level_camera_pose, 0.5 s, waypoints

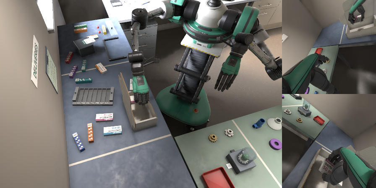R 20 788 611, 1 100 0, 23 0 -97, 42, tips 15 17 125, 20 74 125, 4 74 125, -12 73 121, -28 70 110. L 417 709 668, 0 100 0, 50 0 86, 96, tips 15 12 123, 21 -106 124, 4 -106 125, -12 -107 122, -28 -104 102. Base. Camera 922, 1 78 63, 100 -1 0
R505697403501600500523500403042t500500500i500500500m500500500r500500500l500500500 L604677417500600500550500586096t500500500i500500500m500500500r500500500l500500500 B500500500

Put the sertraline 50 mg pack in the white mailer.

R504719402500600500523500403027t499510498i501494499m500498499r499499500
